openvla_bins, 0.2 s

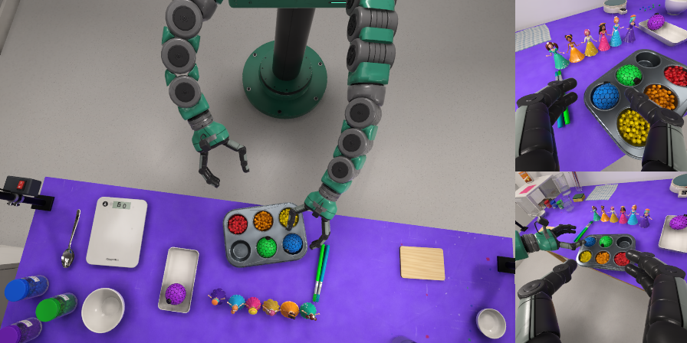R -74 7 806, 41 83 39, -91 39 13, 70, tips 0 -44 145, 12 43 147, -12 43 147. L 133 190 904, -43 83 36, -81 -53 26, 69, tips 0 43 146, 12 -42 147, -12 -43 147. Camera 1777, 0 -22 -97

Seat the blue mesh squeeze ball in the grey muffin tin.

128 128 128 128 128 128 141 128 128 128 128 128 128 128 128 128 139 107 113 128 128 128 139 128 128 128 128 128 128 128 128 128
